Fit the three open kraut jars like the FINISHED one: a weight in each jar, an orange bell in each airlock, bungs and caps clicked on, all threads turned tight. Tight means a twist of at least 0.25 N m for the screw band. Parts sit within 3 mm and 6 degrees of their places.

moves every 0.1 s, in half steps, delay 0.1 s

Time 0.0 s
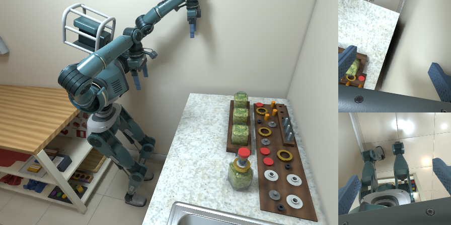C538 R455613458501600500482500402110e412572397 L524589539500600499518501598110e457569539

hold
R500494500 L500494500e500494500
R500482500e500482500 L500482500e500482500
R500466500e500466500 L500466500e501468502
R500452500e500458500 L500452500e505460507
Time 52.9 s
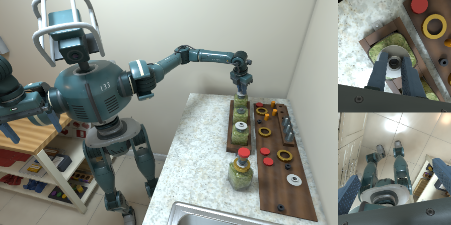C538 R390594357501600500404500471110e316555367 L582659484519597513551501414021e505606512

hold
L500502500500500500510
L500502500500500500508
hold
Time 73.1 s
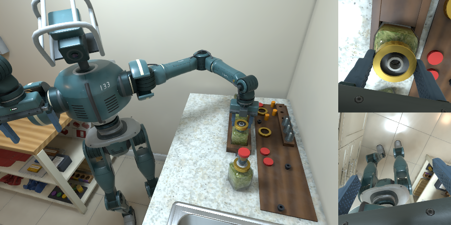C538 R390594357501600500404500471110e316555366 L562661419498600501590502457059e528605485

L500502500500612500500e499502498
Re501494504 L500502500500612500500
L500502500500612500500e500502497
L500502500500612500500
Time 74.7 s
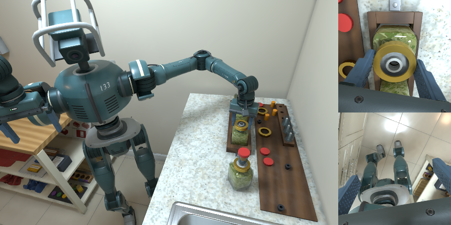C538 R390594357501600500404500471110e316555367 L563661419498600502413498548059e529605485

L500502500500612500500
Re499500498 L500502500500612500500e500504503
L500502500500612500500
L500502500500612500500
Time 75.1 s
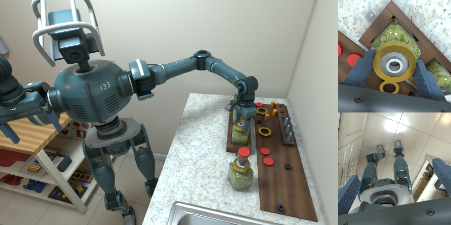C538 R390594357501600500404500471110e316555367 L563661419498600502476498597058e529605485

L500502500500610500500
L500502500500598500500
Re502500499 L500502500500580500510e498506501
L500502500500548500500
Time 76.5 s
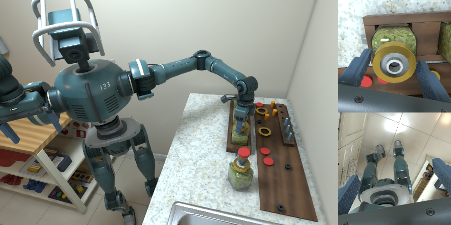C538 R390594357501600500404500471110e316555366 L562662419499600502548499588068e528605485

L500500500498390501500e499502498
L500500500500388500500
L500500500500388500500
L500500500499388498500e500502500
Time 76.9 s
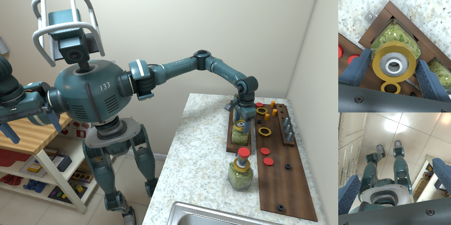C538 R390594357501600500404500471110e316555366 L563662419498600502479498598068e528605485

Re500494503 L500500500499388498500
L500500500500388500500e499502498
L500500500500388500500
L500500500500388500500
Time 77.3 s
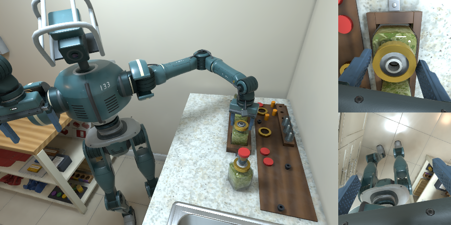C538 R390594357501600499404500471110e316554367 L562662419498600502409498542068e528604485

Re499500498 L500498500500388500500e500502500
L500500500500388500500
L500500500499388498500
L500502500500388500500
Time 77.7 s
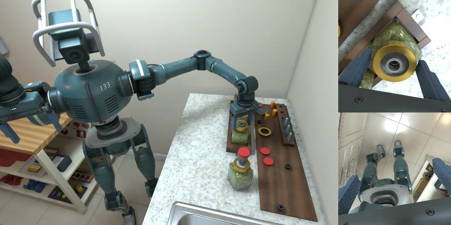C538 R390594357501600499404500471110e316555367 L563662419498600502408499461068e529605485

Re499500498 L500500500500388500500e500504500
L500500500500388500500
L500500500500388500500
L500500500500388500500
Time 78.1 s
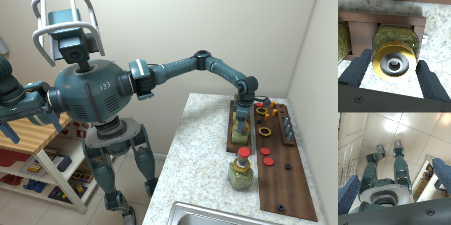C538 R390594357501600500404500471110e316555366 L562662419498600502457501410068e529605485

L500500500499388498500e497502500
L500500500500392500500
L500500500500410500500
L500500500500432500500
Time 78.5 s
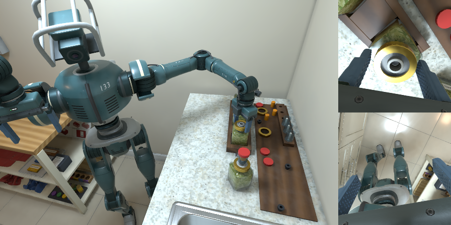C538 R390594357501600500404500471110e316555367 L563662419498600501544502410068e528605485

L500500500500462500500
hold
hold
L500500500500500500479
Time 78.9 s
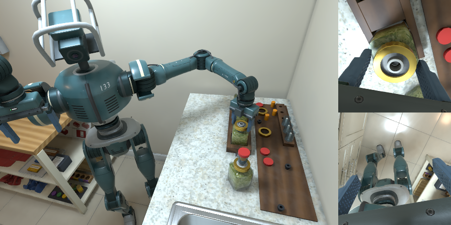C538 R390594357501600500404500471110e316555367 L563662419498600501564502423068e528604485

hold
hold
hold
hold
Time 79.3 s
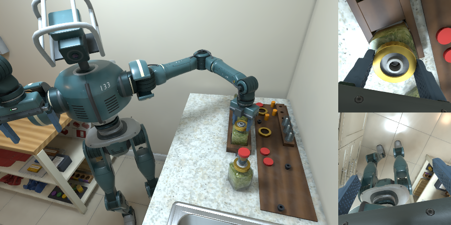C538 R390594357501600500404500471110e316555367 L563662419498600501564502423059e528604485

hold
L500500500500526500500
Re499500498 L500500500500554500500e500506500
L500500500500578500500
L500500500500594500500
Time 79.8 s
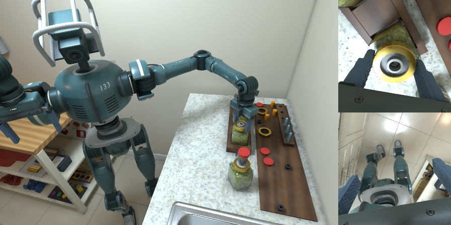C538 R390594357501600500404500471110e316555366 L563662419498600501542502409059e528605485

L498502501500602500500
L498502501500602500500e499502498
Re499494506 L498502501500602500500
L500502500500604500500e499502498
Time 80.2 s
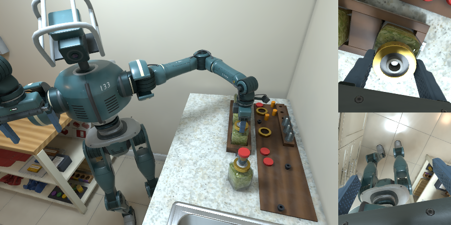C538 R390594357501600500404500471110e316555366 L563662419498600501470501405059e528605485

L500502500500604500500
L501500502500602500500
Re499500498 L501502502500602500500e500504500
L501502502500602500500
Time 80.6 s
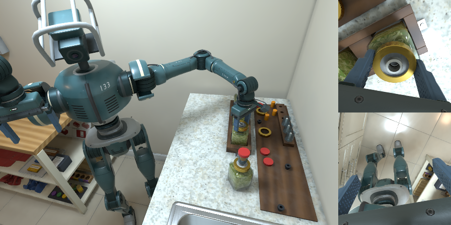C538 R390594357501600500404500471110e316554367 L562662419498600501412499452059e528605485

L501502502500604500500
L501502502500604500500
L501502502502602499500
L501502502502602499500e500504500
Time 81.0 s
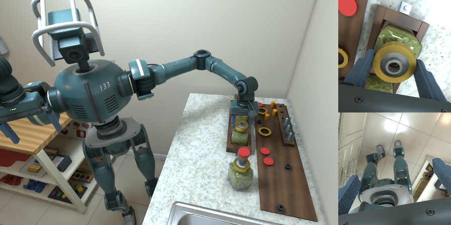C538 R390594357501600500404500471110e316554367 L562662419498600501403498526059e528605485

L501500502500604500500
L501500502500604500500
L501502502500602500500
Re499500498 L501502502500602500500e500504500
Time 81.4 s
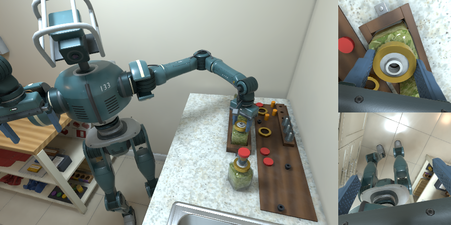C538 R390594357501600500404500471110e316555367 L562662419498600501448498585059e528605485

L501502502500602500500
L503502500500600500500
L503500500500588500500
L500500500500574500500
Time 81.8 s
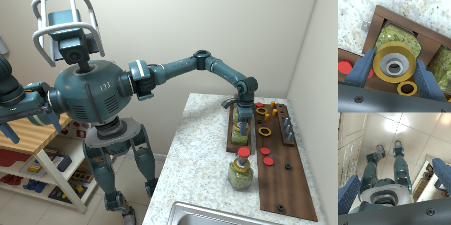C538 R390594357501600499404500471110e316555367 L562662419498600501519499598059e528605485

L500500500500554500500
L500500500500540500500
L500500500500524500500
hold
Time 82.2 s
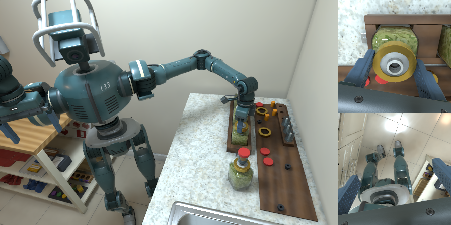C538 R390594357501600500404500471110e316555367 L562662419498600501551500586059e528604485

hold
L500500500500508500500
L500500500500516500500
Re499500498 L500500500500518500500e500508500
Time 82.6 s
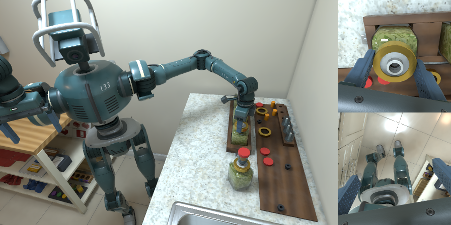C538 R390594357501600500404500471110e316555367 L563662419498600501555500584059e528604485

L500502500500518500500
hold
hold
hold
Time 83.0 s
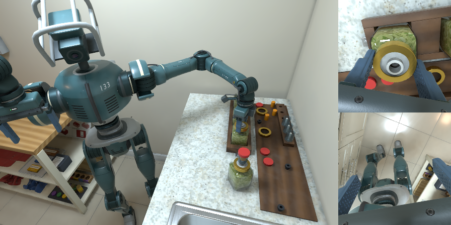C538 R390594357501600500404500471110e316555367 L563662419498600501561500579058e528605485

L501502502500506500511
hold
hold
L500500500
hold
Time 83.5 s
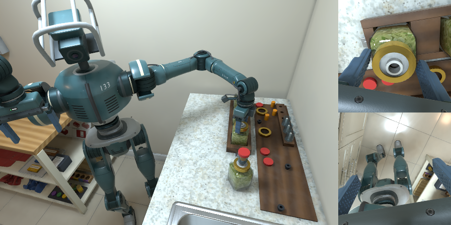C538 R390594357501600500404500471110e316555367 L563663419498600501562500578069e528605485

hold
L500472500
L499448496500498500465
L502452482502486503500
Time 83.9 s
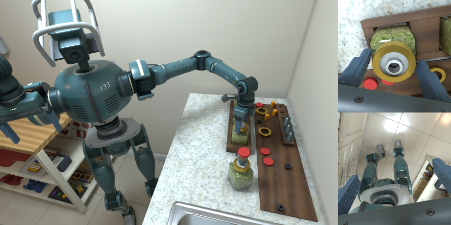C538 R390594357501600500404500471110e316555367 L563661419498600501563500578069e528605485

L504472463506468508500
L509492435508444514500
L510506413509424520500
L509512398506414525500
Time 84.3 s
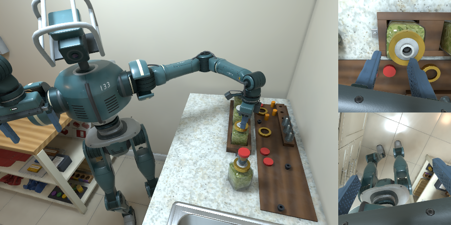C538 R390594357501600499404500471110e316555367 L563654414494600503549500587041e533604476

L511514390502412528500e519496391
L513514389498410526500e512498402
L513514386493408525500e505502413
L516512384487408524500e500508430
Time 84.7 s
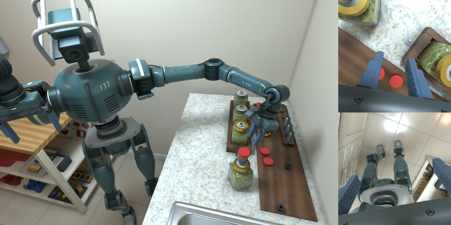C538 R390594357501600499404500471110e316554366 L566656389473596496480499598034e537604452

L519512384483408521500e499508442
L522510382481408518500
L525510382477408516500
L528512383474410511500
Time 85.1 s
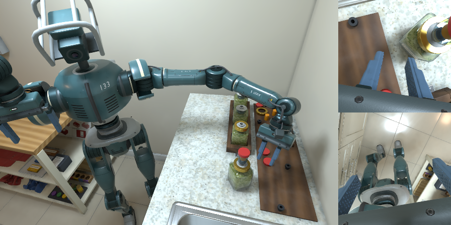C538 R390594357501600500404500471110e316554366 L569659367469590471428498570034e537606439

L530516389473412507500
L526530408477426502500
L521546432483444500500
L514552461487466499500
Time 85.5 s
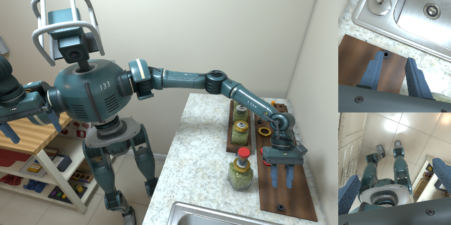C538 R390594357501600499404500471110e316554366 L575664341494581441400498506034e536609434

L507548483493484497500
L505530497498494497500
hold
hold
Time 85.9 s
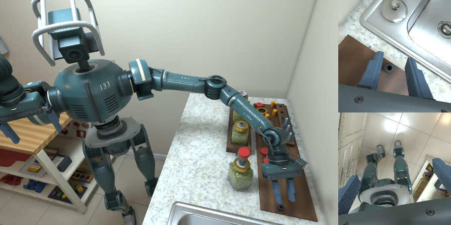C538 R390594357501600500404500471110e316554366 L577673335505578437401498490034e535613431

hold
L500518500500500500496
L500536500
L498546501
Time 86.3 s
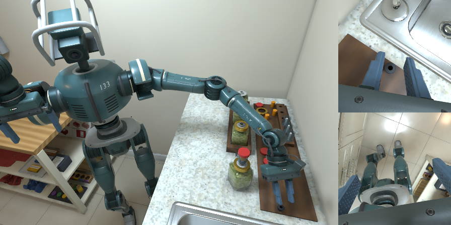C538 R390594357501600499404500471110e316554366 L577676335505578437401498490030e535614431

L501544502
L500538500
L500528500
L500516500
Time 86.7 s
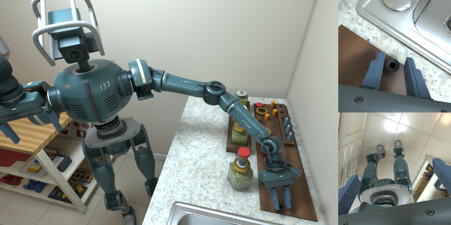C538 R390594357501600500404500471110e316554366 L577685335505577437401498490030e533618429

hold
hold
L500500500500500500480
hold
hold
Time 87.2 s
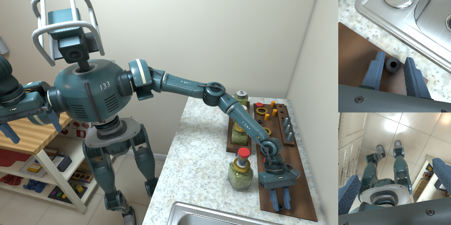C538 R390594357501600500404500471110e316554366 L577686335505577437401498490030e533619428

hold
hold
hold
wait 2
L500468500
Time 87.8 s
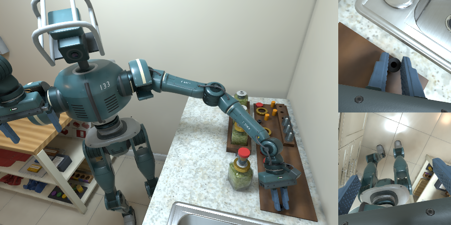C538 R390594357501600500404500471110e316554366 L577686335505577437401498490019e533619428

L500436500
L501408502
L498400504e511450526
L499396516500496500500
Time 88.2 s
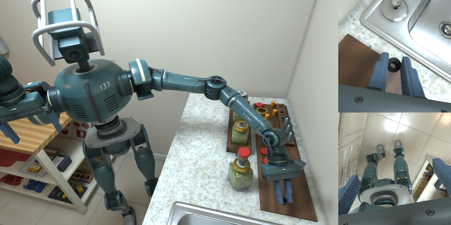C538 R390594357501600500404500471110e316554366 L577674335505577437401498490019e535614432

L495400531500490500500
L492414555500482500500
L489434576500476500500
L487458592500470500500
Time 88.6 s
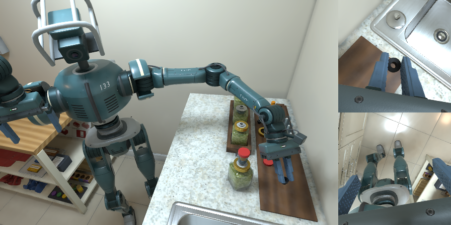C538 R390594357501600500404500471110e316554366 L576652344512578438402499480019e537604443

L485478601501468502500
L484490606500466503500
L485494608498466501500
L484494609500466500500e469512592
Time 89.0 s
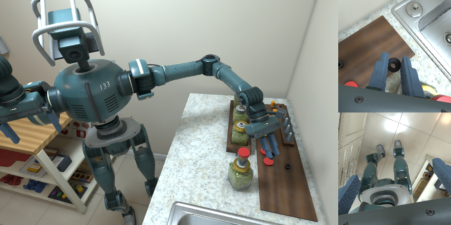C538 R390594357501600500404500471110e316554366 L572647366527578443410499456019e535604466

L484494609501466502500e465514586
L484496609501466502500e459518585
L484496609501466502500
L484496609503464500500
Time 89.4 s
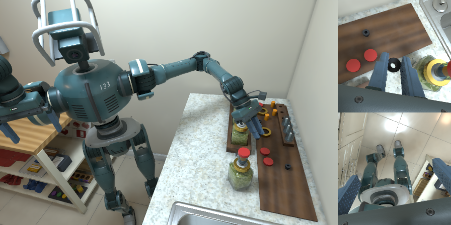C538 R390594357501600500404500471110e316554366 L569645386539578450422499438019e528607486

L484496609503466500500
L485502604501468502500
L487512592500472500500e445508558
L490524563500480500500e460510538
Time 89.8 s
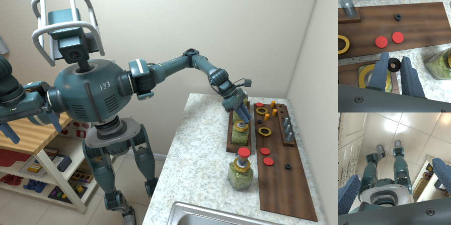C538 R390594357501600500404500471110e316554366 L565645412551578463442500418019e516608502

L496532532501488502500e479510519
L499524513e493504505
Le498498501
hold
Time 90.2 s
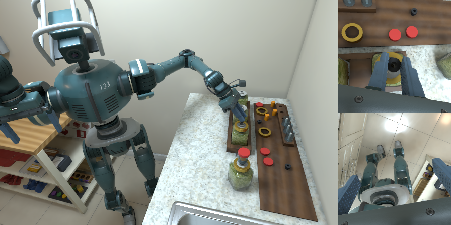C538 R390594357501600500404500471110e316554366 L564650418554578468449500414019e511610507

hold
L500512500
L500522500
L503520500
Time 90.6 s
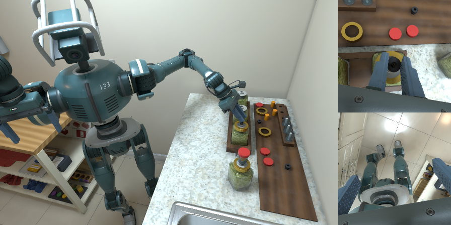C538 R390594357501600500404500471110e316555366 L564651418553578468448500414019e511610507

L502512499
L502506499
L503502498
L503500500
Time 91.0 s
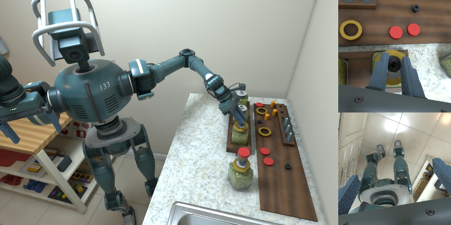C538 R390594357501600500404500471110e316555366 L565654418554578468449500414019e511610507

L501500504
L498500504
L494500502
L494500499
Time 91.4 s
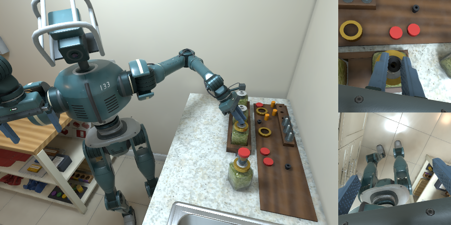C538 R390594357501600500404500471110e316555366 L564654419554578468448500414019e510610507

L499500496
L502500496
L503502498
L503506500
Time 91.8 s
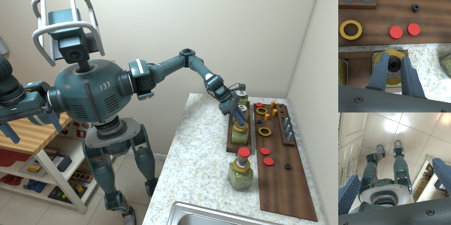C538 R390594357501600500404500471110e316555366 L564654418554578468449500414019e511609507

L498510501
L498512501
L498510501
hold
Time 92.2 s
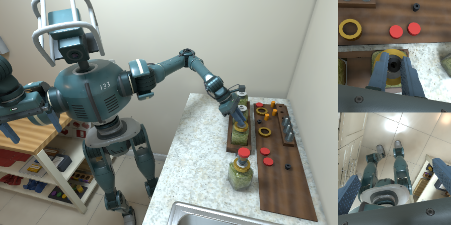C538 R390594357501600500404500471110e316555366 L564655418554578468448500414019e511609507

hold
L500510500501518502500
L499514498501536502500
L496516498501552502500e481472518
